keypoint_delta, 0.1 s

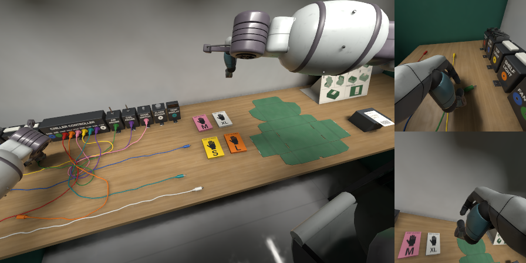R 125 286 603, 4 94 34, 12 -35 93, 6, tips 24 40 133, 26 78 136, 9 54 93. L -756 625 390, -22 91 36, 85 0 53, 6, tips 25 -39 134, 26 -78 136, 9 -54 93. Base. Head -27 47. Camera 655, 0 73 68, 100 0 0

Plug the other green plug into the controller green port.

R500500500500498504499501495t499500500i500500500m500500500 L494508511492499496501499500t500500500i500500500m500500500 B500500500
